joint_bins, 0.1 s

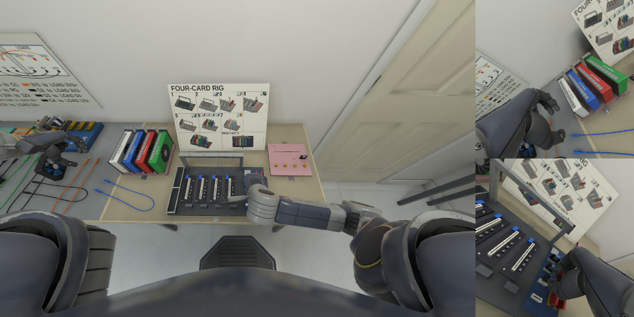R joints 43 34 -114 124 -5 -101 77, 321 -44 68, 0 -1 -100, 100 0 0, 0, tips 15 38 124, 16 55 125, 7 45 63, -10 43 56, -21 40 54. L joints 103 71 -72 92 81 -73 -17, 391 531 208, 0 0 -100, -100 0 0, 37, tips 15 -21 124, 24 -73 125, 7 -73 125, -10 -40 66, -22 -39 60. Torso joints 619. Base. Head 0 57. Camera 102 2 647, 54 0 -84, 0 -100 0

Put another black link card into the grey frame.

129 127 120 127 118 127 138 1 128 128 128 128 128 128 128 128 128 128 128 128 128 128 128 128 128 128 128 128 128 128 98 128 128 128 128 128 128 128 128 128 128 128 128 128 128 128 128 128 128 128 128 128
